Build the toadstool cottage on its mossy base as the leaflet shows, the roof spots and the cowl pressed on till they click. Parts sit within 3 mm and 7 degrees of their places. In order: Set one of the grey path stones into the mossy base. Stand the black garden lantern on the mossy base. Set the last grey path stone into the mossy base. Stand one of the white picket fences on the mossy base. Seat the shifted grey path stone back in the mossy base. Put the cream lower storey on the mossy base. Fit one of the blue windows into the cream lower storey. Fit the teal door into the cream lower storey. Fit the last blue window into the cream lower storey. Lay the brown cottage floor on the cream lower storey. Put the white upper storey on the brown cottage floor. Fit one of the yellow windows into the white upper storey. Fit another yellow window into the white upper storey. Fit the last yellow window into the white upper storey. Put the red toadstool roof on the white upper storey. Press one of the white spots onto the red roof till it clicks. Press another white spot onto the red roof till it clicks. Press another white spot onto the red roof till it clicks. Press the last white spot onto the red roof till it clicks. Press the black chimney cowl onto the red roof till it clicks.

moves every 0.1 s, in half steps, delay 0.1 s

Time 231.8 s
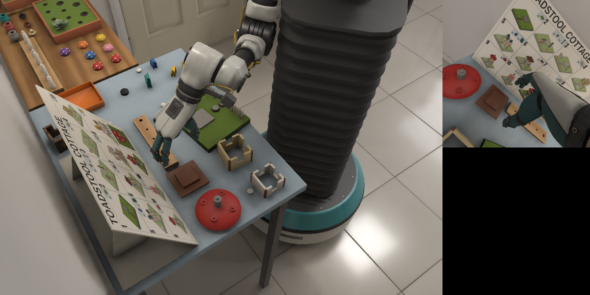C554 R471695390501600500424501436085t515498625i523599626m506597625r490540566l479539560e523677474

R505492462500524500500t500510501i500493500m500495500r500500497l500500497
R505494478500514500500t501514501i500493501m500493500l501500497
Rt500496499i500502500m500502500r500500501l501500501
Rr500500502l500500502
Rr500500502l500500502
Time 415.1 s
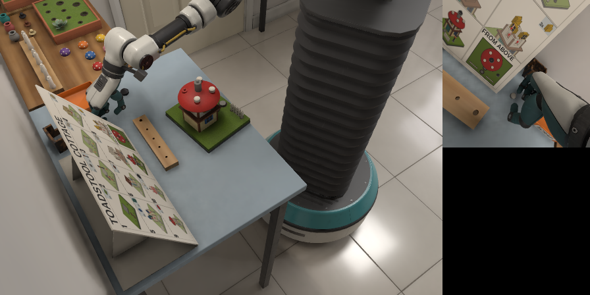C554 R416718437502600501426502433014t517527607i517568608m506543574r490541566l478539559e500659497

hold
hold
hold
hold
R506496501
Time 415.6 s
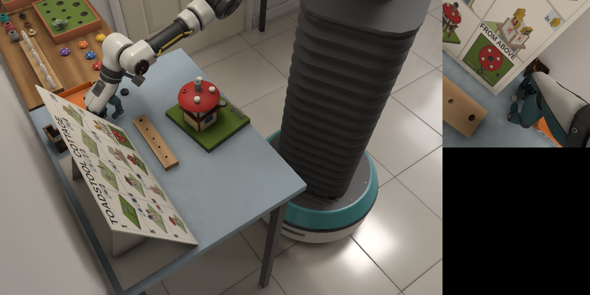C554 R414721436501600501426501433014t517527607i517568608m506543574r490541566l478539559e499658493

hold
hold
hold
R499496498500498503500
R495498497
R496508495
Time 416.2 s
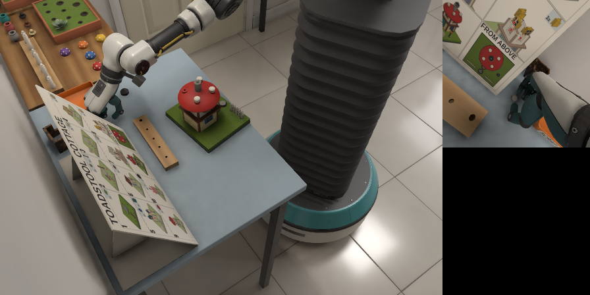C554 R414721436500600501427501432014t517527607i517568608m506543574r490541566l478539559e499658493

R500520497498500501500
R503516500
R504506502
hold
hold
Rt500505500i500496501
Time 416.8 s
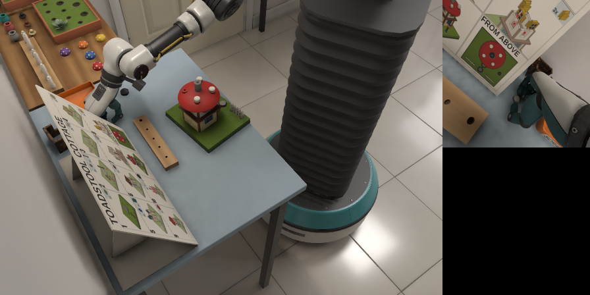C554 R414724435500600500427500432013t517527606i517567607m506543574r490541566l478539559e499657491

hold
Ri500495501
Ri500495500
Rt500501500i500495500
Rt500497500i501495500
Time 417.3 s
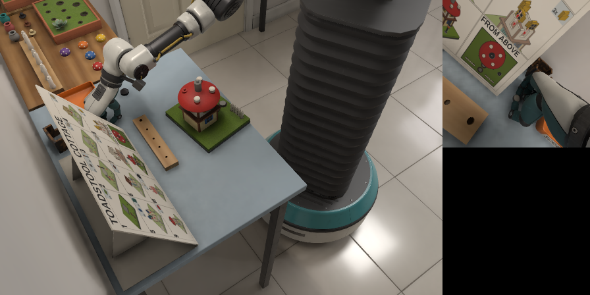C554 R413724435500600500427500432005t517532607i518562608m506543574r490541566l478539559e499657491

Rt500498500i500499500
Rt500502499i500499499m500500499l501500499
Rt501506498i501496498m500500497r500500497l501501498
Rt501507497i501494497l501500497
Ri501495498m500500497r500500497l501500497
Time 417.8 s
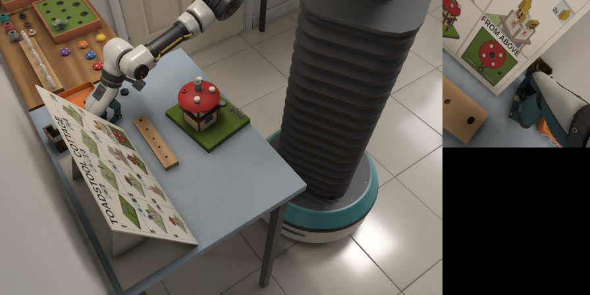C554 R414724435500600500427500432004t518532606i519559607m506543572r490541564l479539558e499657491

Ri501494498m500500497r500500497
Rm500500497r500500497l500500498
Rm500500497r500500497l500500498
Rm500500497r500500497l500500498
R503494500
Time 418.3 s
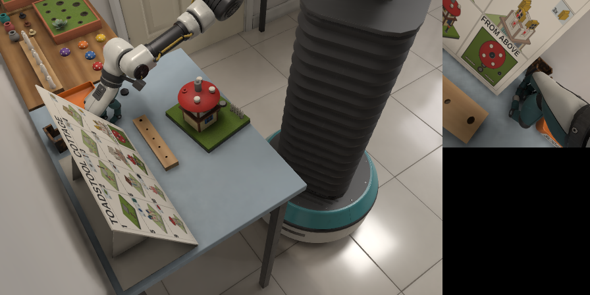C554 R414724435500600500427500432003t518533606i519559607m506544567r490540560l479539554e499657491

R503488500t500504498m500500497r500501498l500501498
R505476503502500499500
R519458513500498500500
R539446525500496500500m500501498r499501499l500501499
R564442533500490500500
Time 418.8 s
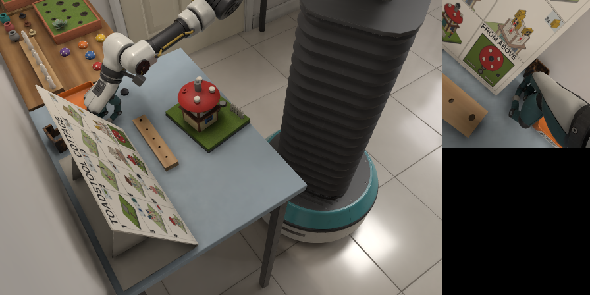C554 R415719436500600500427500432003t518533606i519559608m506544564r491541557l479540552e499659494

R582442536499484498500
R596442524499476498500m500501500r500501499l500501499
R603438505500468497500
R605434488500462497500
R604432481500458497500
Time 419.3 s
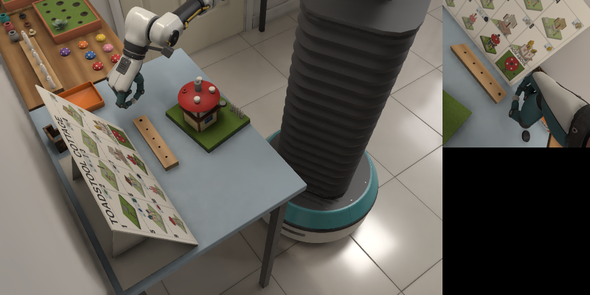C554 R436705442500600500441500420004t518533606i519559608m506545563r490543556l478542551e502662521

R601432478499458498500
R601432478499458498500
R600434479499460498500
R594436479499462498500
R581446482500466500500
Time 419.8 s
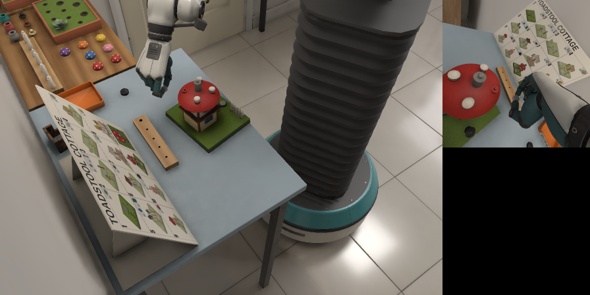C554 R460690437500600500471500404004t518533606i519559608m506545563r490543556l478542550e500657531

R564460486502472499500
R541484490500482497500
R519504492
R507514496
R502508499
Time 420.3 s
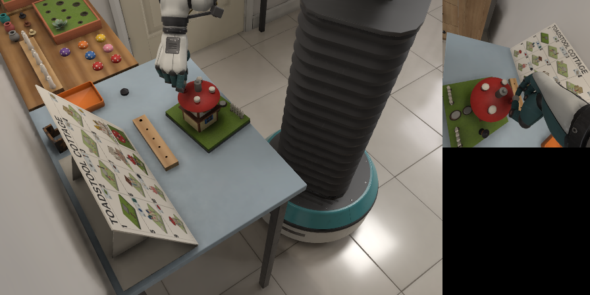C554 R472686435501600500487500401004t518533606i519559608m506545563r490543556l478542550e500657531

hold
Ri501493496
hold
hold
hold
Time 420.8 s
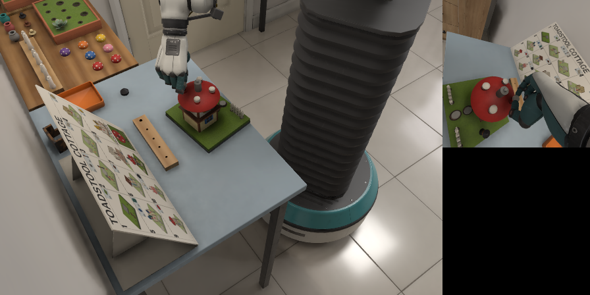C554 R471686435501600500487500401004t518533606i518559608m506545563r490543556l478542550e501658531

R500498497
hold
R500498497
hold
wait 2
R504498502500500503500
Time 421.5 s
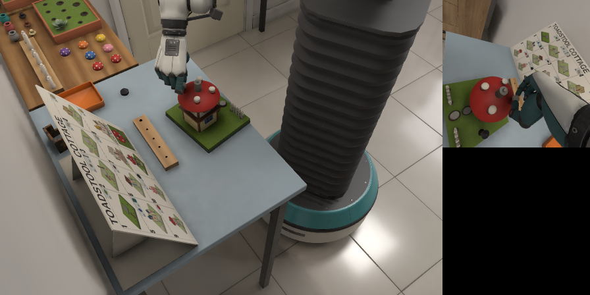C554 R471686434501600500487500401004t518533606i518559608m506545563r490543556l478542550e501658531

R507498502t499504499
R507502502
R506506501
R503510500
R502510499
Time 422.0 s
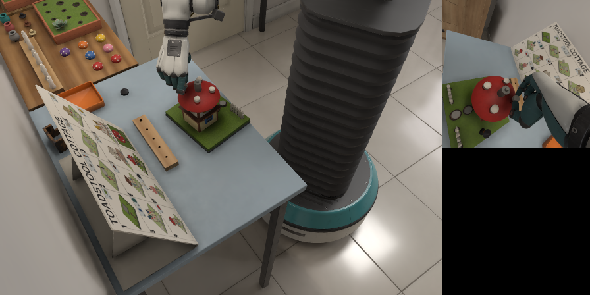C554 R472687435500600500487500401004t517533607i518559608m506545563r490543556l478542550e502658531

R502510499
R502510499
R503506500
hold
R502498499
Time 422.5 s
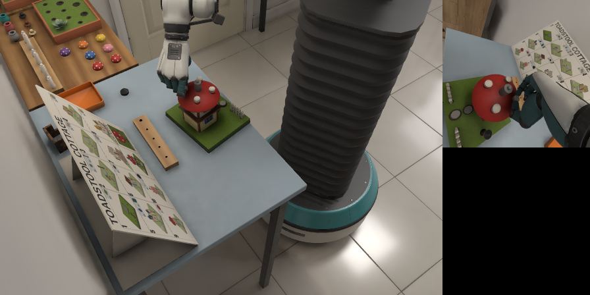C554 R472690435500600500487500401004t517533607i518559607m506545563r490543556l478542550e503660531

R502498499
hold
hold
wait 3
Rt502511494i503488492m500499501r500500501l501499501
Rt503520489i504481487m500499502l501499502
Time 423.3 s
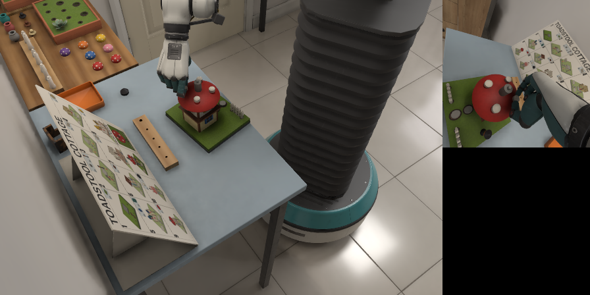C554 R472690435500600500487500401004t517533607i518559607m506545563r490543556l478542550e503660531

R503500500t503522487i503478484m500500501l500500501
R504500502t504522487i501478483r500500499
R503504503t505522488i504477483m500500499l500501499
R501508502t505521489m500500499r500501499
R501514502
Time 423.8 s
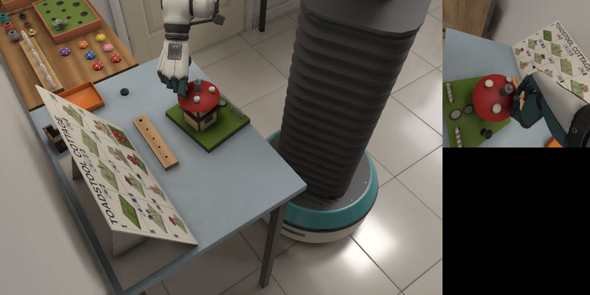C554 R472690435500600500487500401002t516535604i519559608m506545564r490542556l478542551e503660531

R503516500
R504520502
R504522502
Ri505478486
R500498497500500500500t504522488i504479488
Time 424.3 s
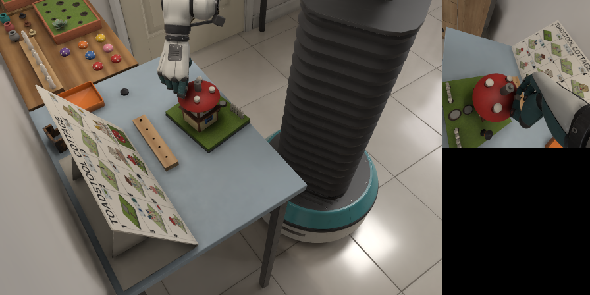C554 R472691435499600499487499401001t517535604i519558605m506545563r490543556l478542551e504660531

R502498499502500499500
hold
hold
hold
R502502499
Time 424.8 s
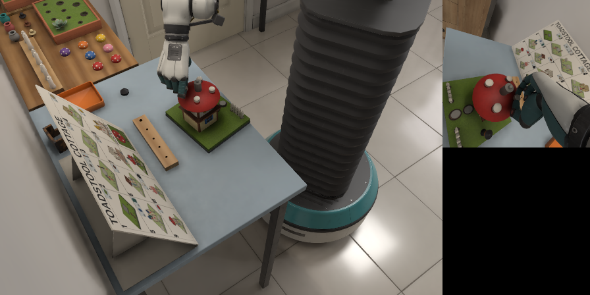C554 R472691435500600499487499401001t516535605i519558606m506545563r490543556l478542551e503660531

hold
R503506500t505524484i505476484
R503510500t505525483i505476483
R503514500503500500500
R501518502t505525484i505476484
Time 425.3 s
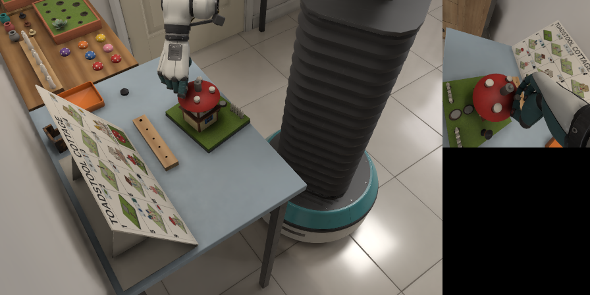C554 R472691435500600499487499401001t516535605i519558606m506545563r490543556l478542551e504660532

R501522502
R501528502
R501532502
R501536502
R501536502t505523487i505476487
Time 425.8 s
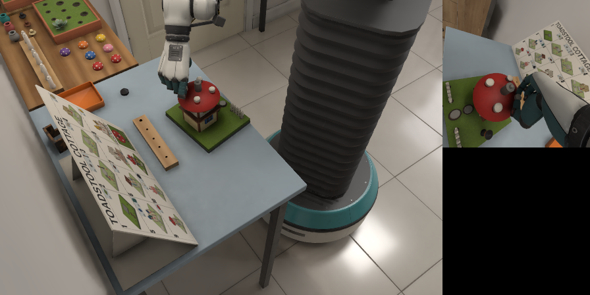C554 R472691435499600499487499401001t516536603i519559604m506545563r490543556l478542551e504661531

R499500496500500500500
hold
hold
hold
hold
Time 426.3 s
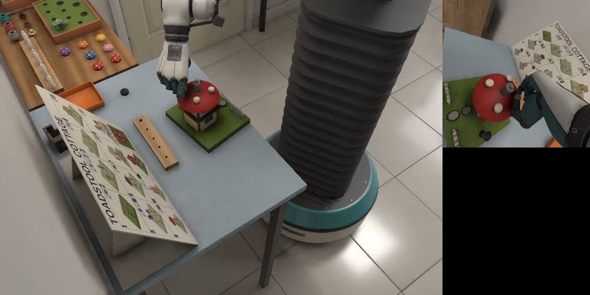C554 R471691434499600498487498401001t516536604i519559605m506545563r490543556l478542551e504660531

hold
R500498497500500500500t505524484i505476484
hold
hold
hold
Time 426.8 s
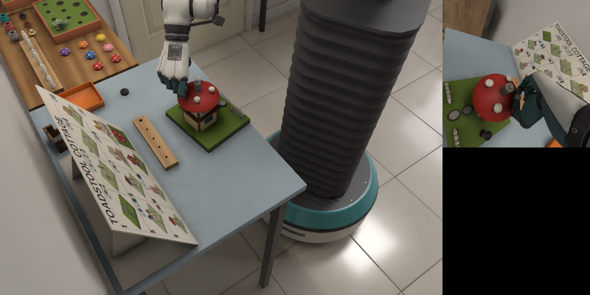C554 R472691435499600498487498401001t516536604i519559606m506545563r490543556l478542551e504660532

hold
R502498499
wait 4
R502498499
hold
hold
Rt504519489i504480488
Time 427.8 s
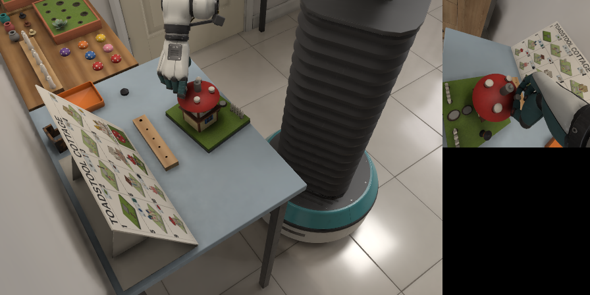C554 R471691435499600498487498401001t516536604i519559606m506545563r490543556l478542551e503660532

R502502499t501507497i501492497
R500506497503500500500t500499500i500501500
R500508497t500497501i500502500
Rt500495501i500503500
hold
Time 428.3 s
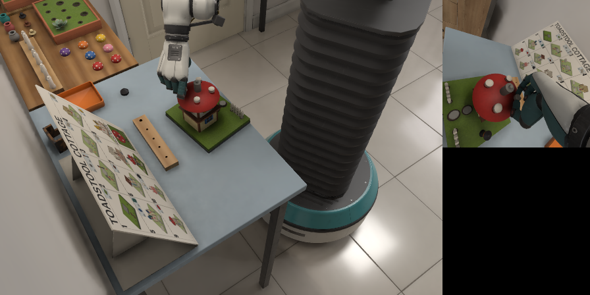C554 R471691435499600499487499401003t516535604i519561607m506545563r490543556l478542551e504661531

Rt500496501i500502500
Ri500501500
hold
hold
R503498500i500500501
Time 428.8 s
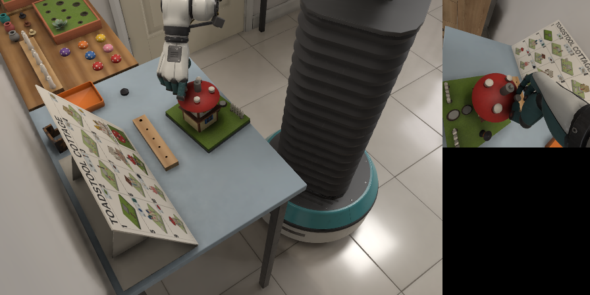C554 R471692435499600499487499401008t516531604i519563606m506545563r490543556l478542551e504661531

R503490500502500499500t500501500
R503478500503500497500
R502472499m500500501
R503474497t501499501i500501501m500499505r500500503l500500503
R502484496t501498501i499501500m500500506r500498506l501498505
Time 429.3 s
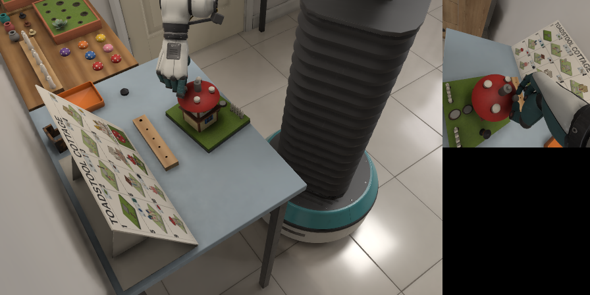C554 R471689435500600500487500401008t516531605i519563607m506545563r490543556l478542551e502659531

Rt501498501i499501500m500500506r500496505l501497506
R502496499t501499501i499501500m500500506r500498505l500499503
Rm500499505r500499504l500500502
Rm500500502l500500502
Rt500505500i500496500m500500501r500500502l501499503
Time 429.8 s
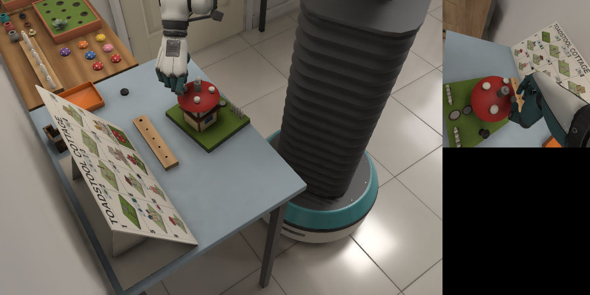C554 R471687435500600500487500401010t517529606i518565607m506544573r490540564l478540557e501658530

R503496497m500500501
Ri501495500
Ri500495500
R502496499t500501500i500495500
Rt500497500i500495500
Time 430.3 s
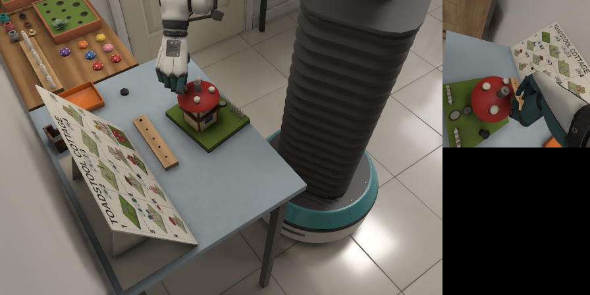C554 R471687434500600500487500401002t517534606i518560608m506543574r490540566l479539560e502659530

R503498497t500496500i500495500
R503504497i501495500
R503508497t500501500i500500499
R502510499t501506499i501497498m500500499r500500499l500500499
R502512499t501511496i501493496m500500497r500500497l500500497
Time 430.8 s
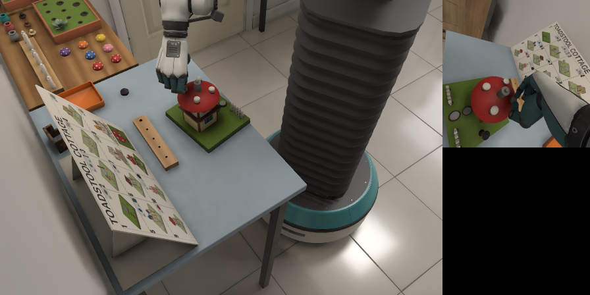C554 R471688434500600500487500401002t517531606i519553607m506543574r490540566l479539560e502659530

R503514500
R502518499t501505498i500499500m500500497r500500497l500500497
R502522499t501500500i499503503m500500497r500501498l500501498
R500524497m500500498
R499500496500500500500
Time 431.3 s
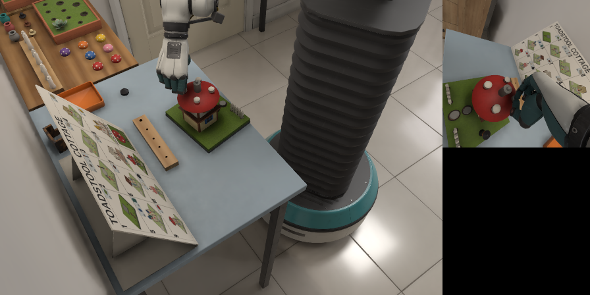C554 R471689434499600500487500401000t517536604i520549603m506543570r490540562l479539556e503660530

R502498496502500499500
Rt500502500i499501503m500500501l500500501
Rt500503500
R503502497t500504499i500499501
Rt500505499i500498500l501500499
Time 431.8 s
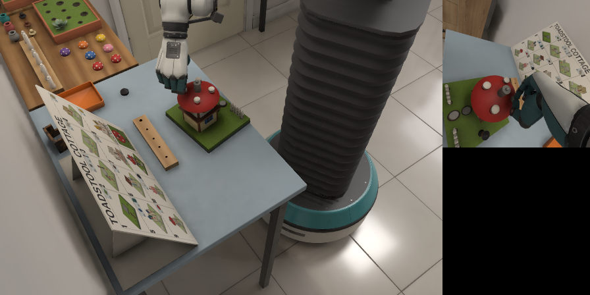C554 R471688434500600500487500401000t518536605i520549605m507543570r490541562l478540556e502660530

R503502497i500498500m500500499
R503494497t500500501i499504502m500500501r500500501l501500500
R500484500t500492502i498515503m500500502r500500502l500500502
R479484512502498499500t499486502i497522503r500499503
R455494530500496500500t500487501i498518501m500500502r500499503
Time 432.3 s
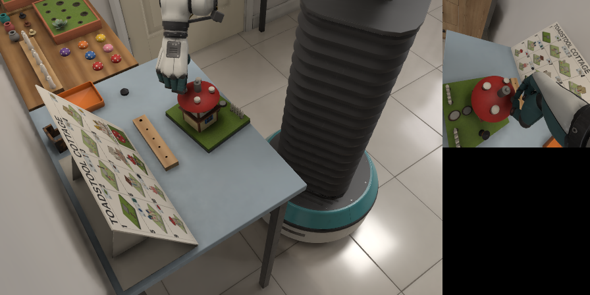C554 R471687434500600500487500401000t517535606i519554607m507543570r491541562l479540556e502659530

R432518546500494500500t500492500m500500503l500500502
R420538557500492500500r499500502
R414550559500492500500
R412552557500492500500l500499501
R414552556500492500500
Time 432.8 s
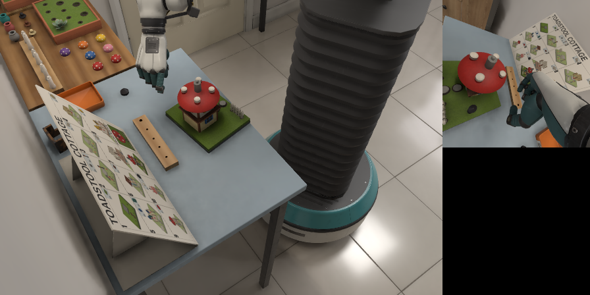C554 R455693445500600501493501400021t517522607i517572608m507543574r490540566l479540559e492642540

R412550557500490500500
R412550557498490501500
R415552558500492503500
R420550554501492502500
R429548549501492502500
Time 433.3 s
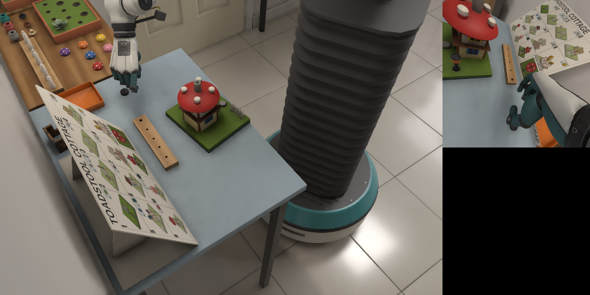C554 R433706459500600500500500400021t517522607i517572608m507543574r490540566l478539560e490642535

R445544538
R466540525501496502500
R486524512
hold
R504498502
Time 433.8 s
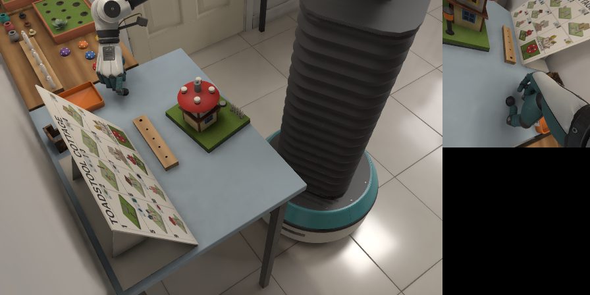C554 R421717467500600500504500400021t517522607i517572608m507543574r490540566l478539560e488646520

hold
hold
hold
hold
R504494502
hold
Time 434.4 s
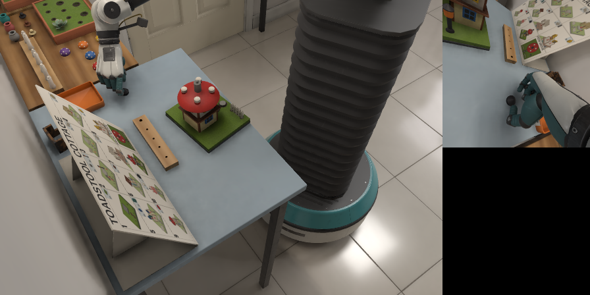C554 R421717467500600501504501400021t517522607i517572608m507543574r490540566l478539560e488647520

hold
hold
R503512497497500500500
R502528496
R502536496
R503528497
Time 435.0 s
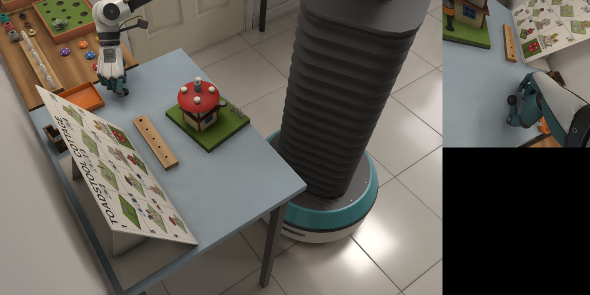C554 R421720467500600499504499400021t517522607i517572608m507543574r490540566l478539560e488647518

R504514499
R506502501
Rt499500500
hold
hold
